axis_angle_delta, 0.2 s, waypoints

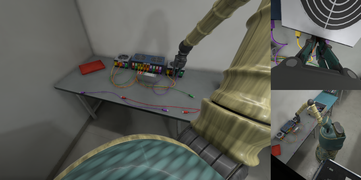R 538 -633 56, 0 1 -100, -68 -73 -1, 12. Base. Head -27 46. Camera 122 -37 527, 61 -31 -72, -45 -89 0

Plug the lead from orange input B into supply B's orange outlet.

position: -0.1 0.1 0.0; rotation: 0.82 0.56 0.15 0.1; gripper: 2.7
base: 0.0 0.0 0.0
head: 0.2 0.0
